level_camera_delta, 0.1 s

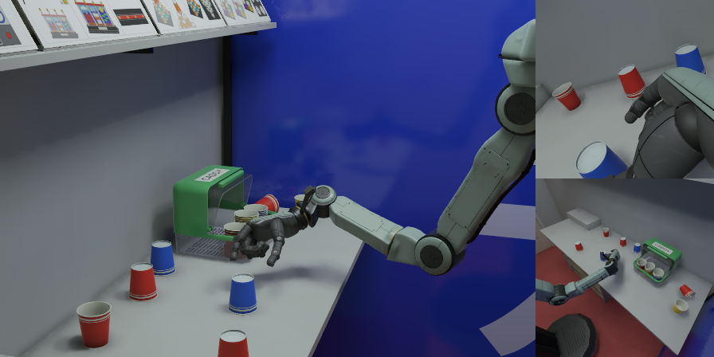R -34 635 1603, -29 51 -81, -94 0 34, 53, tips 19 7 149, 19 105 150, 8 52 89, -13 48 80. Base. Camera 742, 0 26 97, 100 -1 0

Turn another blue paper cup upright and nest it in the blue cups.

R493513478499500500500i500500500m500500500r500500500
